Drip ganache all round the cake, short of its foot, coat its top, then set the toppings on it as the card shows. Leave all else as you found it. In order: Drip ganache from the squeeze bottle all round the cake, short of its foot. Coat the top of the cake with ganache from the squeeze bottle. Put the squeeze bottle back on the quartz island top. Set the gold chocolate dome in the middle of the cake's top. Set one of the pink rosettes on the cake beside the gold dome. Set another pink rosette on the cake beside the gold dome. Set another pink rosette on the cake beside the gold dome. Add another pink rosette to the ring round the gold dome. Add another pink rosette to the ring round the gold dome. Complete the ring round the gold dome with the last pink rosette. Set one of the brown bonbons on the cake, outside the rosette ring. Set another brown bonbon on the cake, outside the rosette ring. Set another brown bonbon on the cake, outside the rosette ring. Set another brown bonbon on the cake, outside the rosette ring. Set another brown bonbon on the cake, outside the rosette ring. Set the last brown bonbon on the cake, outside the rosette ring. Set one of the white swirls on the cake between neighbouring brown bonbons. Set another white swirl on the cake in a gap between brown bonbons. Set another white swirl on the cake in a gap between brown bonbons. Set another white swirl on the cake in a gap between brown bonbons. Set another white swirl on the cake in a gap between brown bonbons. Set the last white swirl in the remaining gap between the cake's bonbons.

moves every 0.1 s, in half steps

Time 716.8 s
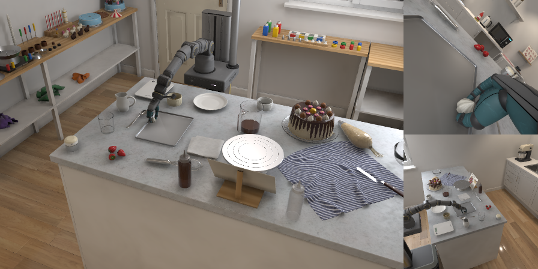C535 R435788698495600493444491418015t513520605i512559606m506537563e482728795

Rt500505499i501494499m500500499
Rt500507498i501493498m500500497
Rt500509498i501491498
Rt501508498m500500497
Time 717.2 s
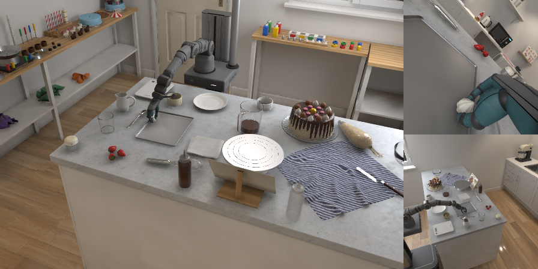C535 R435788698495600493444491418014t512521604i513557605m506537560e482728795

Rm500500497
hold
Rm500500497
hold
R498496501
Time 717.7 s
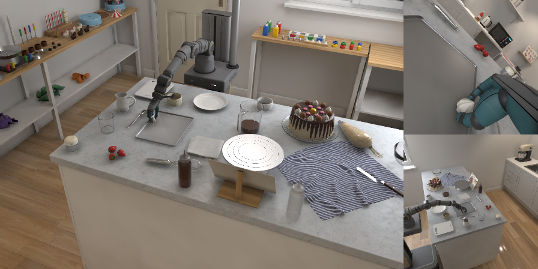C535 R435788698495600493444491418014t513521604i513557605m506537556e482728795

R498476501m500500498
R501448502
R509414505500498500500
R519388509502494499500
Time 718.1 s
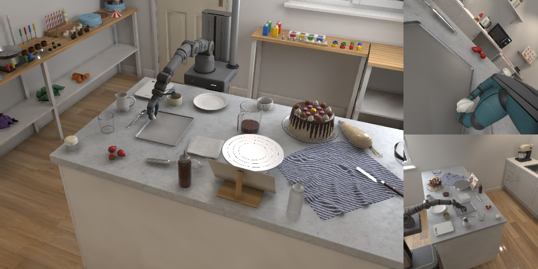C535 R436782698495600493444491418014t513521604i513557605m506537555e482725796

R542376516502488499500
R563376524502482499500
R585386534502476499500
R599398541504472498500
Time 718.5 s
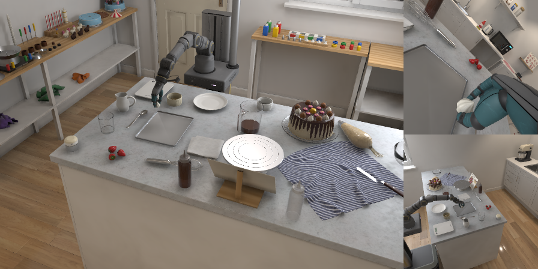C535 R444764701496600493451492413014t513521604i512557605m506537554e486711801

R610410545504468498500
R618420548505466498500
R622428548505464498500
R628434550505462498500
